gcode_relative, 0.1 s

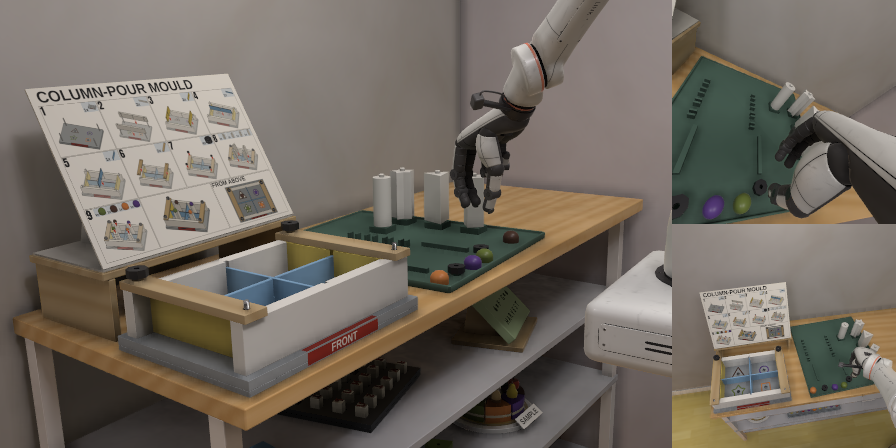R 541 -236 117, 1 0 -100, 88 -47 1, 37, tips 21 37 177, 33 96 178, 9 96 178, -14 57 94, -30 56 85. Base. Camera -125 1073 426, 60 -77 -23, -79 -61 -4

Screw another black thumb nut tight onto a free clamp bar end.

G91 G1 X0.0 Y-0.5 Z0.1 A0.0 B0.0 C-1.7 S37.3
